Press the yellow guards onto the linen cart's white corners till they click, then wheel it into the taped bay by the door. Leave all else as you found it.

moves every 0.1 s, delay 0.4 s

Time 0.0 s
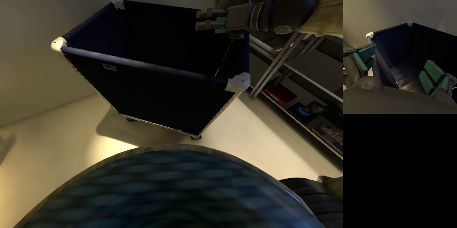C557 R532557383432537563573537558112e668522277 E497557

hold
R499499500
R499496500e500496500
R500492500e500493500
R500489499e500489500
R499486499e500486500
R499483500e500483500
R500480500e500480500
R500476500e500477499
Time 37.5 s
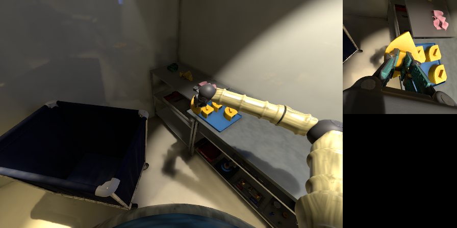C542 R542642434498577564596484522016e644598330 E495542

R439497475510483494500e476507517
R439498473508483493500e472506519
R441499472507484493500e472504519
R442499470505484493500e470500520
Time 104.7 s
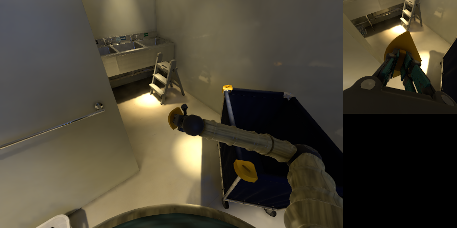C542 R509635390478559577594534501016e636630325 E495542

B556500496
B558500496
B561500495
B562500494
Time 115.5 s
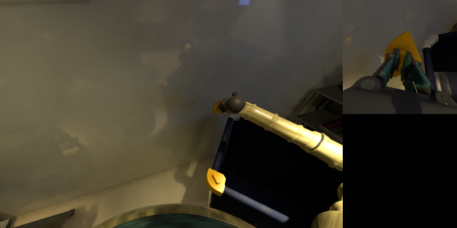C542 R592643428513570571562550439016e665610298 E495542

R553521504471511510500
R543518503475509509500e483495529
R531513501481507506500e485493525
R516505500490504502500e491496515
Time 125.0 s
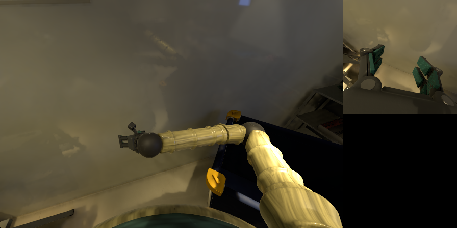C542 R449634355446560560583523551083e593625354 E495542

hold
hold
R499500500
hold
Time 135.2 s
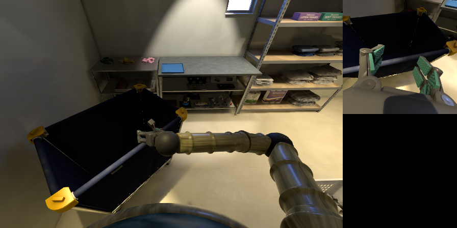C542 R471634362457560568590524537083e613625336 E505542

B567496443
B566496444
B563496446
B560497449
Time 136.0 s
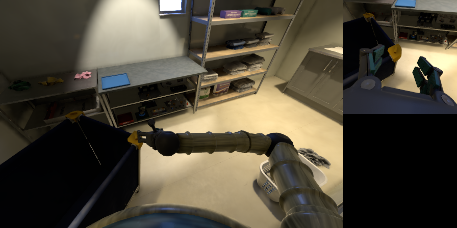C542 R471634362456560567590524537083e613624335 E505542

R499499499 B537498468
B530498474
B524499481
B518499487
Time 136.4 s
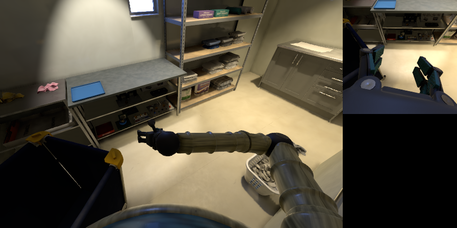C542 R471634362456560567590524537083e615624336 E505542

R497500499 B511499491
hold
hold
hold
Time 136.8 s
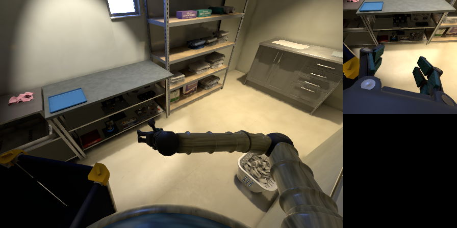C542 R471634362456560567590524537083e613624336 E505542

hold
hold
R500500500
hold
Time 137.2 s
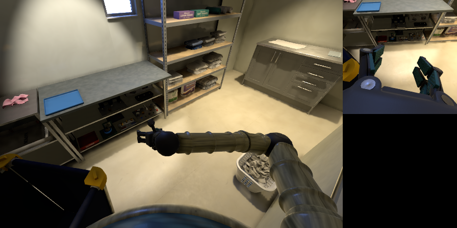C542 R471634362456560567590524537083e613625336 E505542

hold
hold
B500500500
B503500500
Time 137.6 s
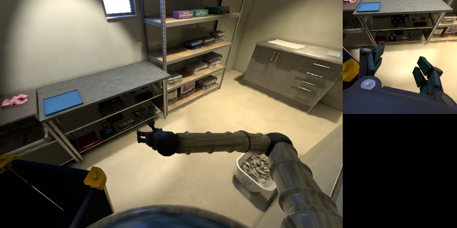C542 R471634362456560567590524537083e613625336 E505542

B508500500
B513500501
B519500503
B525500504
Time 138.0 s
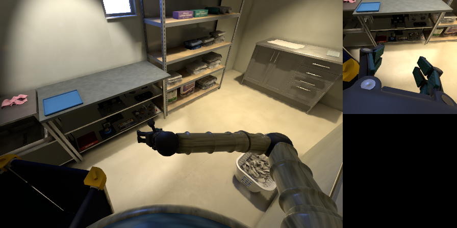C542 R471634362456560567590524537083e613625336 E505542

B530500504
B534501505
B539501505
B544501502
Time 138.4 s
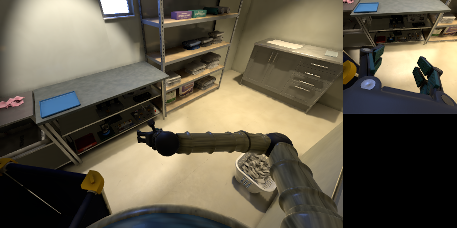C542 R471634362457560568590524537083e613625336 E505542

B548501501
B552501501
B556501500
B559501499
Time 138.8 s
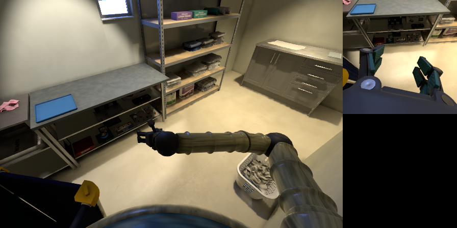C542 R471634362456560568590524537083e613625336 E505542

B562501499
B564501498
B567500497
B568500496
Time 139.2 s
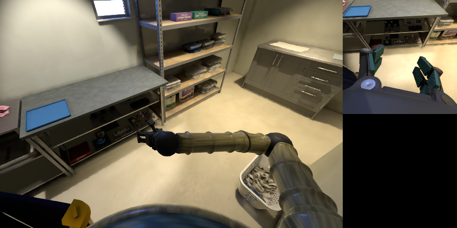C542 R471634362456560568590524537083e613625336 E505542

B569500498
B570500498
B570500498
B570500498
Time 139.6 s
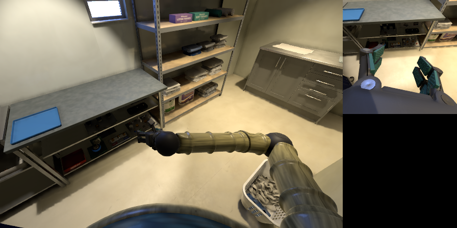C542 R471634362457560568590524537083e613625340 E505542

B570500498
B569500498
B567500498
B565500498
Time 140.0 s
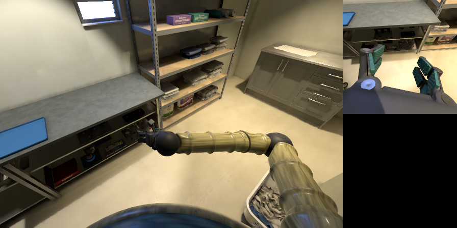C542 R471634362456560567590524537083e613625336 E505542

B563500498
B559500499
B556500499
B552500499
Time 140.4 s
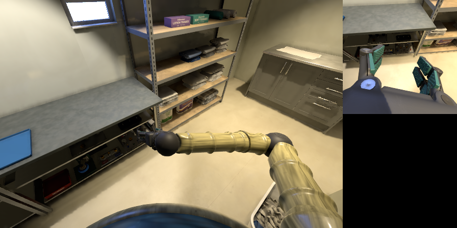C542 R471634362456560567590524537083e613625335 E505542

B549500499
B545500499
B541500499
B535500499
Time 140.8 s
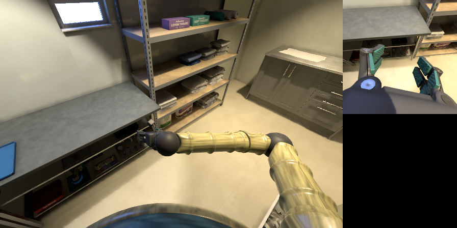C542 R471634362456560567590524537083e613625339 E505542

B530500499
B525500499
B520500499
B515500499
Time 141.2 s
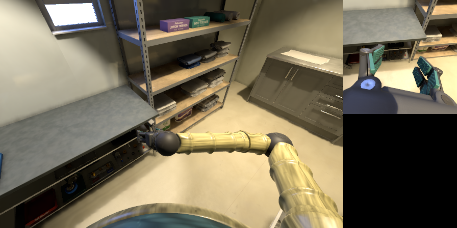C542 R471634362456560567590524537083e613625335 E505542

B509500500
hold
hold
hold
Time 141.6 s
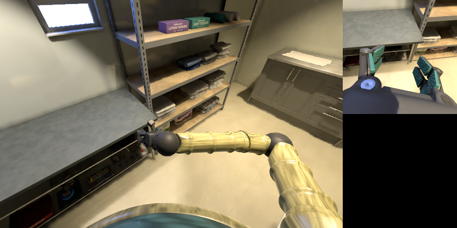C542 R471634362456560567590524537083e613625336 E505542

hold
hold
B500500501
B501500504
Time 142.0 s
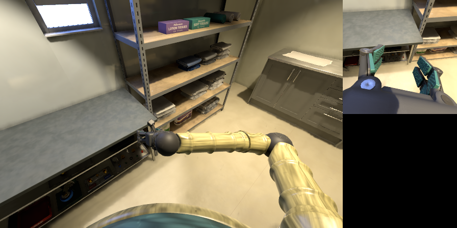C542 R471634362456560567590524537083e613625336 E505542

B503500508
B504500512
B505500516
B507500521
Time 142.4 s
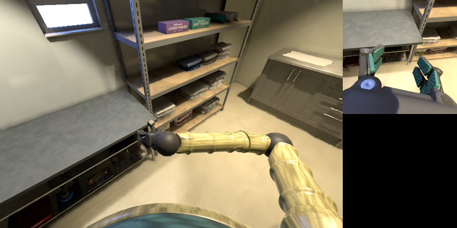C542 R471634362456560567590524537083e612625336 E505542

B508500525
B509500528
R499500500 B510500532
B512500537
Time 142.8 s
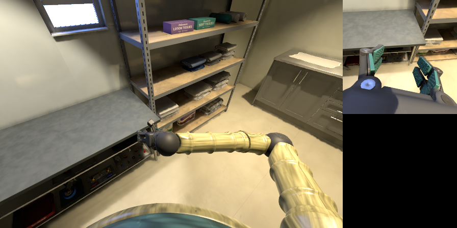C542 R471634362456560567590524537083e613625336 E505542

B513501541
B514501544
R499500500 B515501546
B517501550
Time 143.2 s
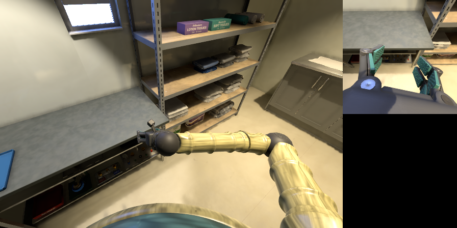C542 R470634362456560567590524537083e613625336 E505542

R499500500 B518501554
B518501557
B520501560
B521501562
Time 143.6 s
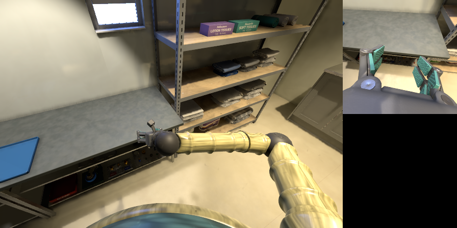C542 R470634362456560568590524537083e610625340 E505542

R499500500 B521501566
B522502569
B523502571
B524502572
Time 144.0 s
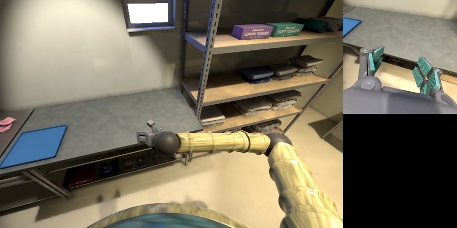C542 R470634362456560568590524537083e609625340 E505542

B524502573
B525502575
B526502578
B526502580
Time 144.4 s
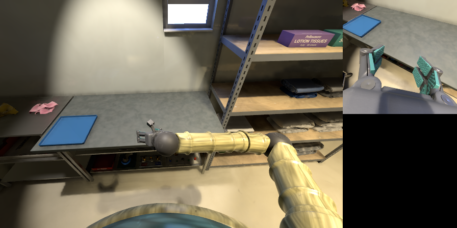C542 R470634362456560567590524537083e612625336 E505542

R499500500 B526502582
B527503583
B527503583
B527503582
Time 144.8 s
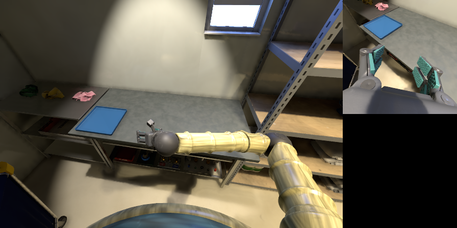C542 R470634362456560567590524537083e612625336 E505542

B528503583
B528503583
B528503584
B527503584
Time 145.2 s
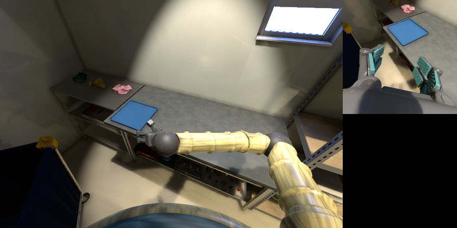C542 R470634362456560567590524537083e608625341 E505542

B527503583
B527503582
B527503583
B527503581
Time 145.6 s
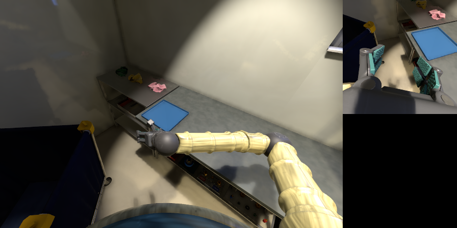C542 R470634362456560567590524537083e612625336 E505542

B526503579
B526503578
B525503575
B525503575
